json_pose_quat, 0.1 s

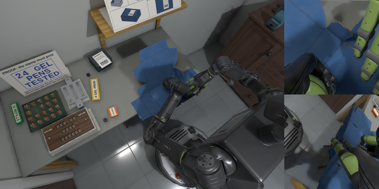R 347 -175 799, 9 -28 -96, 8 96 -27, 30, tips 56 104 74, 26 144 96, 4 154 102, -18 145 97, -40 123 85. L 445 -23 757, -8 2 -100, -92 38 8, 0, tips 21 -44 80, 17 -51 125, 6 -44 74, -10 -40 67, -22 -39 60. Base. Camera 223 429 1668, 29 -28 -91, -59 -81 6
{"right": {"position": [0.347, -0.175, 0.799], "rotation": [0.050, 0.036, 0.989, -0.137], "gripper": 0.030, "thumb": [0.056, 0.104, 0.074], "index": [0.026, 0.144, 0.096], "middle": [0.004, 0.154, 0.102], "ring": [-0.018, 0.145, 0.097], "little": [-0.040, 0.123, 0.085]}, "left": {"position": [0.445, -0.023, 0.757], "rotation": [0.026, 0.554, -0.831, -0.030], "gripper": 0.000, "thumb": [0.021, -0.044, 0.080], "index": [0.017, -0.051, 0.125], "middle": [0.006, -0.044, 0.074], "ring": [-0.010, -0.040, 0.067], "little": [-0.022, -0.039, 0.060]}, "base": [0.000, 0.000, 0.000]}

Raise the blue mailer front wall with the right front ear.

{"right": {"position": [0.351, -0.197, 0.799], "rotation": [0.050, 0.035, 0.989, -0.136], "gripper": 0.029, "thumb": [0.055, 0.104, 0.074], "index": [0.027, 0.143, 0.096], "middle": [0.004, 0.153, 0.102], "ring": [-0.018, 0.144, 0.098], "little": [-0.040, 0.123, 0.086]}, "left": {"position": [0.440, -0.023, 0.745], "rotation": [0.031, 0.551, -0.833, -0.041], "thumb": [0.022, -0.044, 0.080], "index": [0.015, -0.058, 0.126], "middle": [0.006, -0.043, 0.075], "ring": [-0.010, -0.040, 0.066]}}
